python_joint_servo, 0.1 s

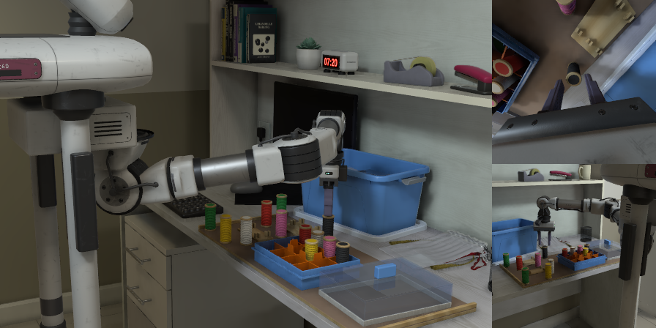R joints 35 99 -89 84 -81 92 -93, 814 75 99, 1 0 -100, 61 80 0, 40. Torso joints 524. Base. Camera -170 -1272 579, 47 86 -22, 88 -48 1
arm.servo_j([0.609, 1.733, -1.549, 1.464, -1.420, 1.606, -1.631])
arm.gripper.move(0.040)
torso.move(0.524)
base.move(0.000, 0.000, 0.000)

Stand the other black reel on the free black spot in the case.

arm.servo_j([0.611, 1.715, -1.565, 1.471, -1.436, 1.587, -1.629])
